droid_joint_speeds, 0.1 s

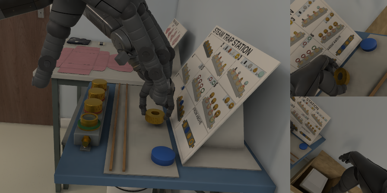R joints 107 61 -57 99 -100 103 -146, 474 -340 281, 0 0 -100, 100 0 0, 96, tips 15 -12 123, 21 106 124, 4 106 125, -13 107 122, -28 104 102. L joints 116 18 -123 78 89 -41 45, 627 44 39, 0 1 -100, -93 36 0, 30, tips 15 -14 124, 16 -75 125, 6 -43 69, -10 -40 61, -21 -39 55. Torso joints 247. Base. Camera 478 -603 386, 15 90 -41, 99 -12 11

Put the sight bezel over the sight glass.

[0.02, -0.02, 0.00, -0.02, 0.00, 0.02, -0.01, 0.00, 0.000, 0.000, 0.000, 0.000, 0.000, 0.000, 0.000, 0.000, 0.000, 0.000, 0.000, 0.000, 0.000, 0.000, 0.000, 0.23, -0.21, 0.07, 0.40, -0.56, -0.87, 1.82, 0.84, 0.000, 0.000, 0.000, 0.000, 0.000, 0.000, 0.000, 0.000, -0.010, 0.000, -0.004, -0.010, -0.001, -0.011, -0.011, -0.007, 0.000, 0.000, 0.00]
